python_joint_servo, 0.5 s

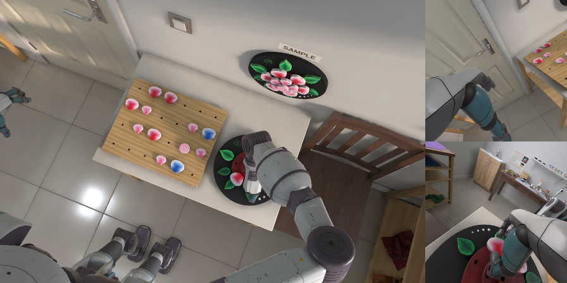R joints 88 53 -115 96 98 -89 -145, 486 -372 39, 3 -7 -100, -99 -16 -2, 27, tips 24 26 134, 25 90 136, 9 56 78. L joints 48 114 -72 133 47 -26 53, 379 521 235, 1 0 -100, -100 0 -1, 119, tips 22 14 152, 30 -130 154, 6 -130 154. Torso joints 561. Base. Camera 288 -267 1412, 21 8 -97, 36 -93 0
right.servo_j([1.536, 0.919, -2.005, 1.680, 1.705, -1.560, -2.529])
right.gripper.move(0.027)
right.move_thumb(0.024, 0.026, 0.134)
right.move_index(0.025, 0.090, 0.136)
right.move_middle(0.009, 0.056, 0.078)
left.servo_j([0.846, 1.984, -1.257, 2.328, 0.828, -0.457, 0.925])
left.gripper.move(0.119)
left.move_thumb(0.022, 0.014, 0.152)
left.move_index(0.030, -0.130, 0.154)
left.move_middle(0.006, -0.130, 0.154)
torso.move(0.561)
base.move(0.000, 0.000, 0.000)

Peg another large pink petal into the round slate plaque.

right.servo_j([1.537, 0.919, -2.004, 1.682, 1.706, -1.561, -2.527])
right.gripper.move(0.030)
right.move_thumb(0.024, 0.024, 0.134)
right.move_index(0.025, 0.092, 0.136)
right.move_middle(0.009, 0.056, 0.088)
